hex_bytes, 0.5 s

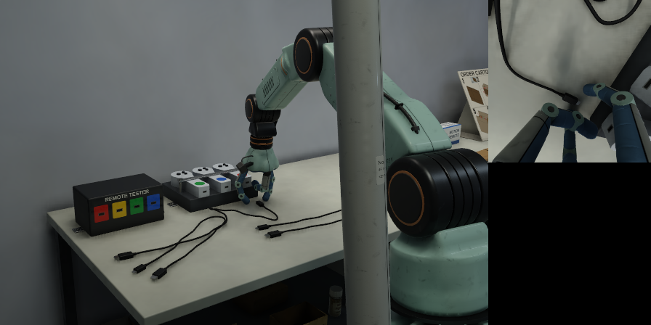R 46 506 1345, -2 100 3, -44 -4 90, 46, tips 0 29 102, 28 17 147, -28 16 147. Base. Camera 525, 0 29 96, 100 -1 0

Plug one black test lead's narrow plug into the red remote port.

7DB76175E9C080A800AD8800800800800800800800800800800800800
